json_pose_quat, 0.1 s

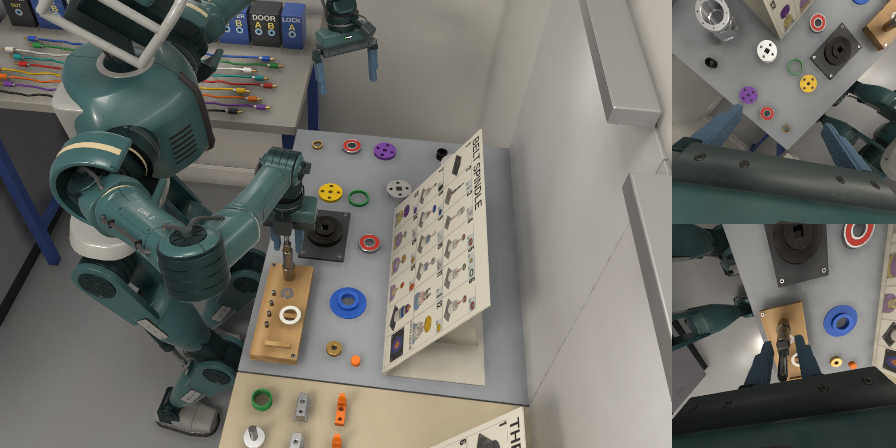R 335 -143 131, -1 0 -100, 100 1 -1, 31. L 404 236 244, 13 -22 -97, -86 -51 0, 110. Base. Camera 517 -911 1103, -8 65 -76, 99 13 1
{"right": {"position": [0.335, -0.143, 0.131], "rotation": [0.001, -0.704, -0.710, 0.004], "gripper": 0.031}, "left": {"position": [0.404, 0.236, 0.244], "rotation": [0.062, 0.862, -0.490, 0.112], "gripper": 0.110}, "base": [0.000, 0.000, 0.000]}

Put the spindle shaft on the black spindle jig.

{"right": {"position": [0.335, -0.143, 0.132], "gripper": 0.000}}
